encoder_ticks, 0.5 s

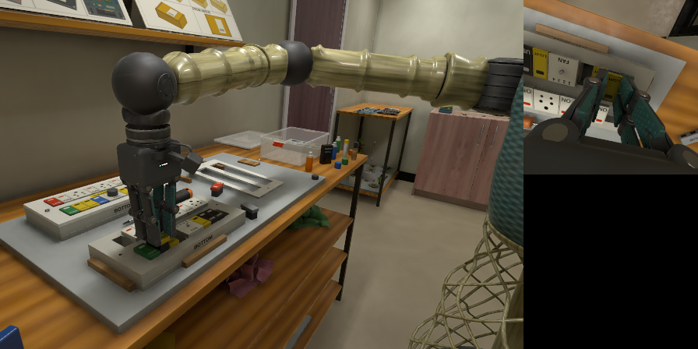R joints 94 29 82 79 94 85 -83, 882 -100 868, 0 -1 -100, 73 68 -1, 19. Torso joints 562. Base. Camera 841 388 1138, -26 -91 -34, -97 25 5
3119,2373,2983,2941,3122,3019,1099,19,562,0,0,2048

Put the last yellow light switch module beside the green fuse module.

3114,2372,2981,2939,3123,3014,1096,10,562,0,0,2048
